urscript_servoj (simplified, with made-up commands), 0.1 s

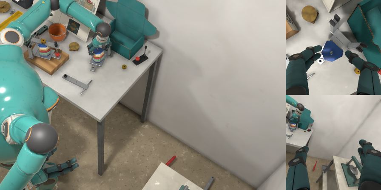R joints 168 65 74 144 -132 -115 -131, 155 -370 347, 90 42 -9, 40 -76 52, 126, tips 0 -75 146, 12 74 147, -12 74 147. L joints 81 67 -69 103 -99 101 59, 460 313 95, -3 30 -95, 99 10 0, 62, tips 0 40 146, 12 -37 147, -12 -41 147. Torso joints 474. Base. Camera 143 -971 1629, 25 51 -83, 95 -31 10
right: servoj([2.9336, 1.1386, 1.2998, 2.5077, -2.3100, -2.0002, -2.2946])
right: rq_move(0)
right: set_thumb([0.000, -0.075, 0.146])
right: set_index([0.012, 0.074, 0.147])
right: set_middle([-0.012, 0.074, 0.147])
left: servoj([1.4101, 1.1701, -1.1962, 1.8014, -1.7362, 1.7564, 1.0299])
left: rq_move(130)
left: set_thumb([0.000, 0.040, 0.146])
left: set_index([0.012, -0.037, 0.147])
left: set_middle([-0.012, -0.041, 0.147])
set_torso([0.474])
set_base([0.000, 0.000, 0.0000])

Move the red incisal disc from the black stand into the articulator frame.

right: servoj([2.9344, 1.1377, 1.2983, 2.5079, -2.3114, -2.0017, -2.2949])
left: servoj([1.4513, 1.1785, -1.2062, 1.8050, -1.7052, 1.7721, 1.0333])
left: rq_move(100)
left: set_thumb([0.000, 0.048, 0.146])
left: set_index([0.012, -0.046, 0.147])
left: set_middle([-0.012, -0.047, 0.147])
set_base([0.000, 0.000, -0.0002])
